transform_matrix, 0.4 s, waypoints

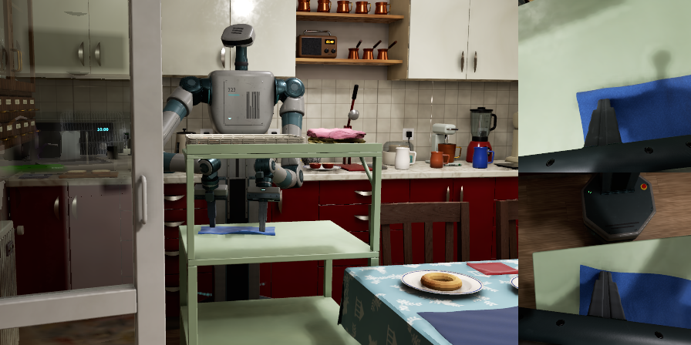R 497 -193 817, -28 8 -96, 27 96 0, 0. L 637 -18 817, 42 -12 -90, -27 -96 1, 0. Base. Camera 2793 -467 1301, -97 20 -12, 20 98 1
right matrix: -0.921 0.267 -0.282 0.497 0.256 0.964 0.078 -0.193 0.293 -0.001 -0.956 0.817; gripper: 0.000
left matrix: 0.867 -0.267 0.420 0.637 -0.238 -0.964 -0.121 -0.018 0.437 0.005 -0.899 0.817; gripper: 0.000
base: 0.000 0.000 0.000

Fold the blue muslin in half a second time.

right matrix: -0.867 0.420 -0.269 0.487 0.401 0.907 0.124 -0.187 0.296 -0.001 -0.955 0.814; gripper: 0.002
left matrix: 0.816 -0.426 0.392 0.656 -0.379 -0.905 -0.194 -0.038 0.437 0.010 -0.899 0.815; gripper: 0.002
